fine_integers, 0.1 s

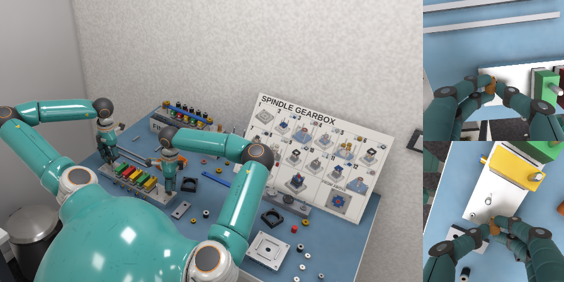R 367 110 55, 0 0 -100, 85 52 0, 2, tips 0 -12 144, 12 9 146, -12 6 145. L 362 391 55, 0 0 -100, -14 -99 0, 0, tips 0 9 144, 12 -11 146, -12 -5 145. Base. Camera -378 -455 1014, 69 38 -62, 53 -85 7
36690,10982,5526,-15399,-27367,-36,222,0,-1190,14367,1152,880,14601,-1151,605,14450,36233,39142,5473,-31330,2266,-11,21,0,932,14396,1152,-1092,14645,-1151,-508,14471,0,0,0

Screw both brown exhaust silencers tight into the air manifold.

36694,11112,5630,-21466,-22926,-41,0,0,804,13264,1151,-910,13705,-1151,-779,13759,36323,39105,5554,-31360,2268,-39,0,0,-1138,13274,1151,927,13726,-1152,758,13806,3,-3,0
